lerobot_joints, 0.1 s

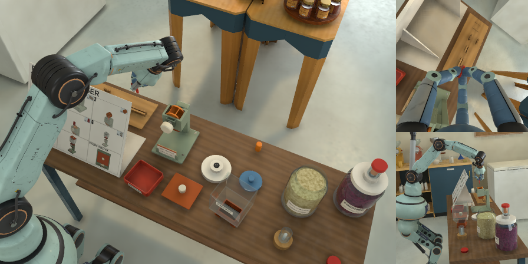R joints 19 32 74 36 80 -31, 537 -46 228, 0 56 -83, 100 1 1, 1, tips 0 -10 147, 6 5 146, -6 5 146. Torso joints 210. Base. Camera -179 -622 1203, 53 24 -82, 44 -90 2
{"j1.pos": 19.2, "j2.pos": 31.6, "j3.pos": 74.2, "j4.pos": 36.1, "j5.pos": 79.8, "j6.pos": -31.2, "grip.pos": 0, "thumb_x.pos": 0.0, "thumb_y.pos": -10.1, "thumb_z.pos": 146.8, "index_x.pos": 6.0, "index_y.pos": 4.6, "index_z.pos": 145.8, "middle_x.pos": -5.5, "middle_y.pos": 4.8, "middle_z.pos": 146.5, "t1.pos": 209.8, "forward.pos": 0.0, "left.pos": 0.0, "turn_left.pos": 0.0}

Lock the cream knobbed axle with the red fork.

{"j1.pos": 23.7, "j2.pos": 31.3, "j3.pos": 70.7, "j4.pos": 35.1, "j5.pos": 85.7, "j6.pos": -32.5, "grip.pos": 0, "thumb_x.pos": 0.0, "thumb_y.pos": 3.6, "thumb_z.pos": 138.9, "index_x.pos": -8.9, "index_y.pos": -5.3, "index_z.pos": 135.3, "middle_x.pos": 9.8, "middle_y.pos": -5.4, "middle_z.pos": 135.4, "t1.pos": 209.8, "forward.pos": -0.1, "left.pos": -0.1, "turn_left.pos": 0.0}
